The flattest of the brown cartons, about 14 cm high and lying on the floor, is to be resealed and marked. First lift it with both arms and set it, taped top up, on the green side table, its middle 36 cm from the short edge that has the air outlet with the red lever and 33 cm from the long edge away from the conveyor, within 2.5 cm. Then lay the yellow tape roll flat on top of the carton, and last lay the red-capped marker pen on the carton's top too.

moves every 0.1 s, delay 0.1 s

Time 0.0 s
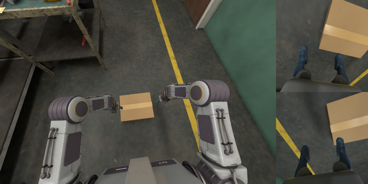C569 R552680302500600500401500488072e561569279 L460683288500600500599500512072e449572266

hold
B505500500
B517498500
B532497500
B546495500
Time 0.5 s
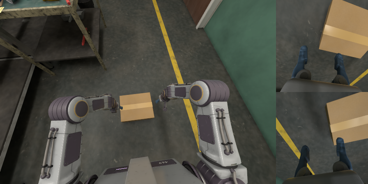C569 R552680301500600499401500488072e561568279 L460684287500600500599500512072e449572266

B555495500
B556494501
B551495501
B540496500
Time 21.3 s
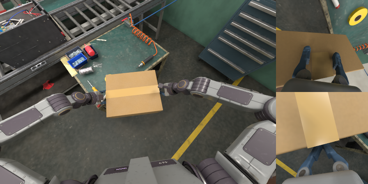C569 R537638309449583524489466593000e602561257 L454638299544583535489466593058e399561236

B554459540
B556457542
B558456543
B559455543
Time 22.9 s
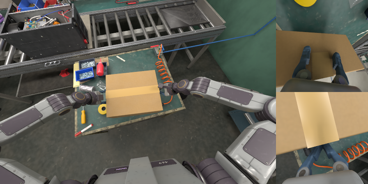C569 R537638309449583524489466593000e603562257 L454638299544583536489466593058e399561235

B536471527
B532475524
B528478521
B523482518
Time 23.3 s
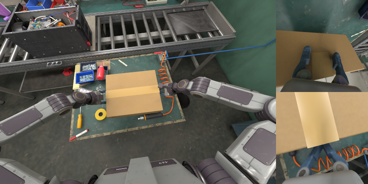C569 R537638309449583524489466593000e603562259 L454638299544583535489466593058e400561236

B518485514
B513489510
B508493506
hold
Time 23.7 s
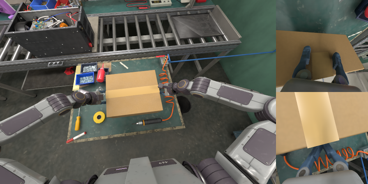C569 R537638309449583524489466593000e603562260 L454638299544583535489466593058e400561236

hold
hold
R490496503 L509496506
R490497509 L509497511
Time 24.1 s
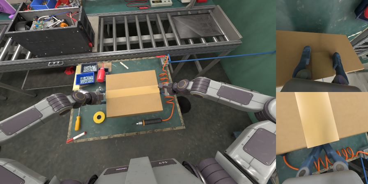C569 R537638309449583524489466593000e604562261 L454638299544583535489466593058e401561237

R488501517 L508501520
R487505528 L507505530
R486510534501499503500 L506510537
R486514538 L506513542501502497500
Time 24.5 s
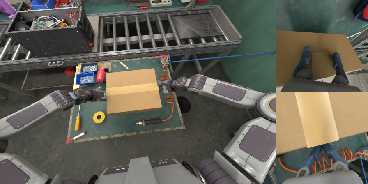C569 R536640315449583524489467594000e601562264 L453641305544583535489466594058e403562241

R486518532 L506518537
R487523524 L507523528
R487526516 L509526519
R488527510 L510527512
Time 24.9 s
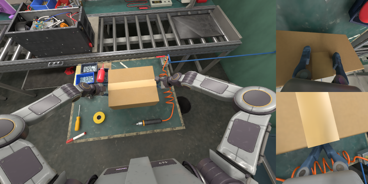C569 R535649325449583524490466594000e594568270 L452649316544583534490467594058e409567249

R488522507 L510523509
R488515505 L511516507
R488507503 L511508506
R488502501500499503500
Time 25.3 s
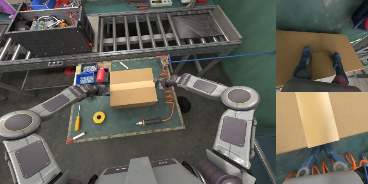C569 R535658327449583524490466593000e590574274 L452658318544583535489467594058e412574253

hold
hold
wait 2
R488496501 L511496504
R487498501 L511498504
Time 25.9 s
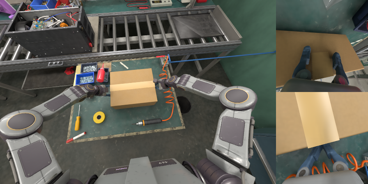C569 R535659327449583524490466594000e590576274 L452659318544583534490467594058e412575254

R487500501 L511500504
R487501500 L511501504
R488501500 L512501503
R488502500 L512502503
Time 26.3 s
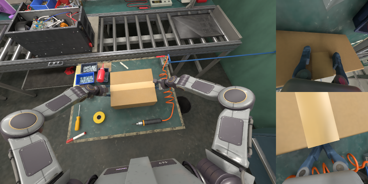C569 R535660328449583524490466594000e589576274 L452660318544583534489467594058e412576254

R488502499 L512502502
R488501499 L512502502
R500500501500500500500 L500500501500500500497
L500500501500500500496
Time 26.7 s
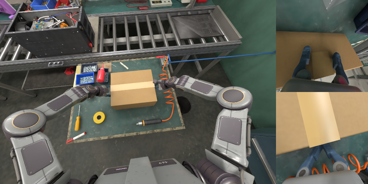C569 R535662328449582524490466594000e589578274 L452662318545583534490467594059e413577254

L500499501500500501508
L501500501500500500500
hold
R500500501 L501499500
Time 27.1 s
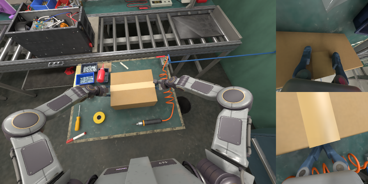C569 R535662328449583524490466594000e589577274 L452662318544583534490467594056e413577254

R504499501 L496499500
R511495501 L489495499500500500500
R521486498 L479487498499499502500
R527474495 L472478494497499504500
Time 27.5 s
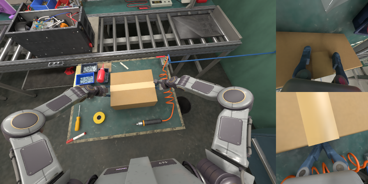C569 R536661328449583524490466594000e590577274 L450661318544583534490467594057e412577254

R531461490 L470472486494498507500
R530451486 L473473475491498510497
R529446483 L478481459488497512500
R526448483 L483492445487497514493
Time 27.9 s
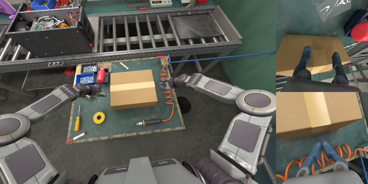C569 R546650325449582525491466593000e599569267 L441653314538587530490471595057e409568249

R520458487 L486500435486497516500
R513471490 L487504431486497516500
R507485495 L487506431485497516500
L488510433486497515496
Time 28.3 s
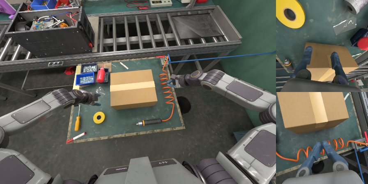C569 R554635320449582525491466593000e607561258 L436651294521596518490483598050e406559242

L490518440488498513500
R500499500 L492527449490498510500
L493535458493499508500
L494537467495499505500
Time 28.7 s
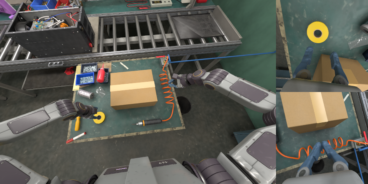C569 R555633320449582524490466594000e607561257 L432657274506600505489495599046e405557240

L496532476497500503500
L497522484498500502500
L499512492
hold
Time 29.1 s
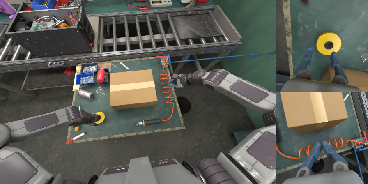C569 R555633320449583524490466594000e607561257 L430668264501600501488499599046e405563244

hold
hold
L499506500
L498513500
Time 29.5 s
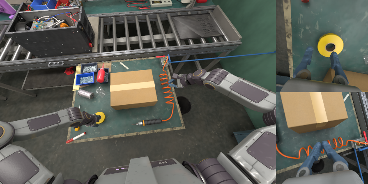C569 R555633320449583524490466594000e607561257 L430669264500600500488500599046e406564244

L498521500
L498523500
L499522499
L500519499
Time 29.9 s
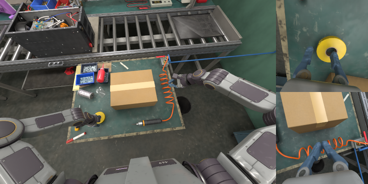C569 R555633320449583524490466594000e607561257 L430676264500600500488500599046e406568246

L500515500500500500500
L500511500
hold
hold
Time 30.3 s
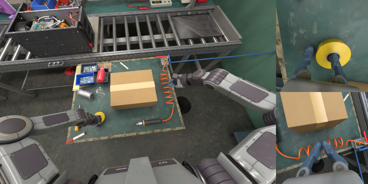C569 R555633320449583524490466594000e607561257 L430681263500600500488500599046e407572249

hold
L500500500500500500460
L500500500500500500460
L500500500500500500460
L500500500500500500460
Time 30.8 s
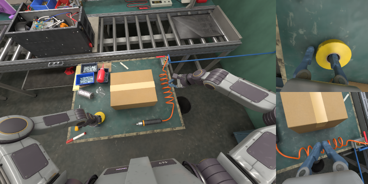C569 R555633320449583524490466594000e607561257 L430681263500600500488500599038e407573249

L500500500500500500466
hold
hold
hold
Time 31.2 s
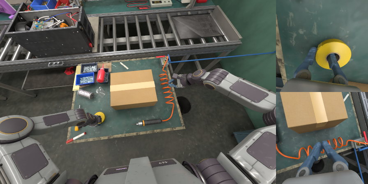C569 R555633320449583524490466594000e607561257 L430681263500600500488500599027e407573249

hold
hold
L500494500e498497497
L500485500e494491492
